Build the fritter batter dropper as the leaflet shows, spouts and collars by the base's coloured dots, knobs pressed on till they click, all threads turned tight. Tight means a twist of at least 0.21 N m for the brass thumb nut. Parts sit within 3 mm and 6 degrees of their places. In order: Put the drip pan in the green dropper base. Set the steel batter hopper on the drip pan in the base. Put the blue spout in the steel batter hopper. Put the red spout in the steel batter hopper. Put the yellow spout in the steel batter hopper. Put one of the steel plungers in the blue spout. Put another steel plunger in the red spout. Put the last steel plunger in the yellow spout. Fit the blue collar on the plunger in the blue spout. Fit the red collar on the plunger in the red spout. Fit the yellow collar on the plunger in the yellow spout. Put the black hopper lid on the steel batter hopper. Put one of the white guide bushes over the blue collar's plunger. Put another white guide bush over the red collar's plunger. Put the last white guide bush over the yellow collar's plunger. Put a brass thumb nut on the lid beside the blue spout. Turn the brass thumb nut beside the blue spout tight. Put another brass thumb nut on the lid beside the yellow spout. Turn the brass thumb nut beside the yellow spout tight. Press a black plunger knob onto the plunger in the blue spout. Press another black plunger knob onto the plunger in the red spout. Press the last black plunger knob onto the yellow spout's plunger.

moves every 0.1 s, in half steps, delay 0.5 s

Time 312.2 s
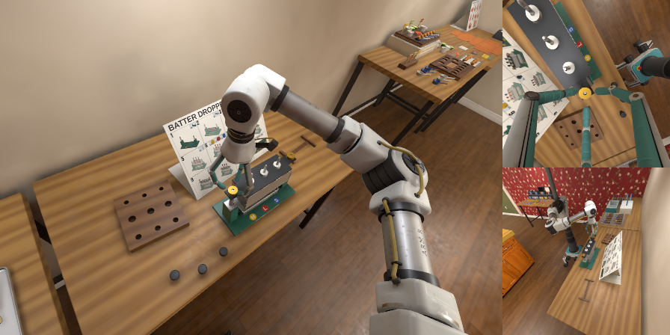C551 R508638338500600500463499407041t500473699i524513699m477514699e592589319

R496632431e507532496
R496624452
R499600471
R500566485
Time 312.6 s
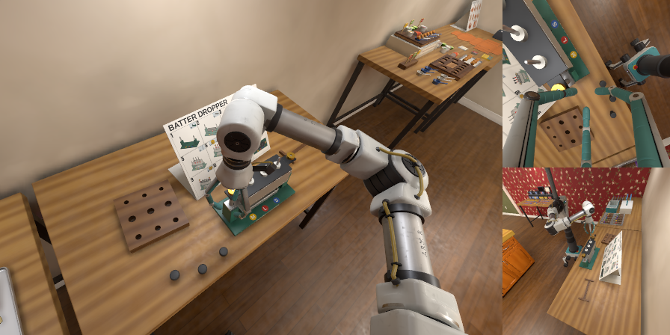C551 R507646322500600500463500407041t500473699i523513699m477514699e594592319

R500538494
R499518496
hold
hold
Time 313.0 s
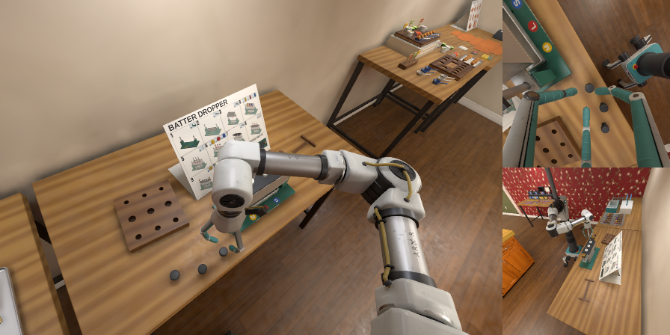C551 R506670309500600501463501407041t500473699i524513699m477514699e594598319

R499498498
hold
hold
hold
